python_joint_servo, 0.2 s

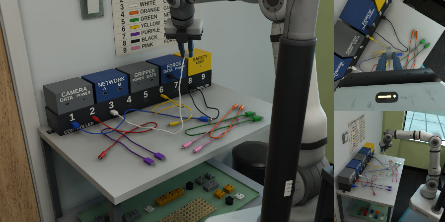R joints -18 7 93 -22 64 57, 576 90 242, 37 -23 -90, -53 -85 0, 17. Torso joints 287. Camera -541 491 574, 87 -26 -42, -29 -96 -2
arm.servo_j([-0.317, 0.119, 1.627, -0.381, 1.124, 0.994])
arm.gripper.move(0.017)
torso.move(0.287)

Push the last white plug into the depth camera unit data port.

arm.servo_j([-0.395, 0.097, 1.618, -0.350, 1.121, 0.889])
arm.gripper.move(0.000)
